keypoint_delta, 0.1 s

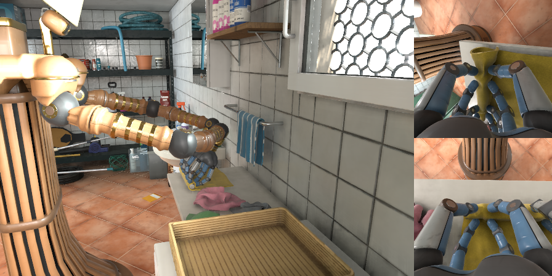R -76 577 1385, -49 86 -13, 40 36 84, 38, tips 0 -29 177, 29 -1 178, 0 29 177, -26 0 176. L -114 577 1522, -49 86 -13, 40 36 84, 38, tips 0 30 177, 27 -2 177, 1 -28 177, -30 0 177. Base. Camera 611, 0 25 97, 100 1 0

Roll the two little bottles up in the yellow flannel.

R505499500497498493503504507t500495501i505501501m500505501r492500502 L504499502503503508497498494t500504502i506502502m499495502r496500502
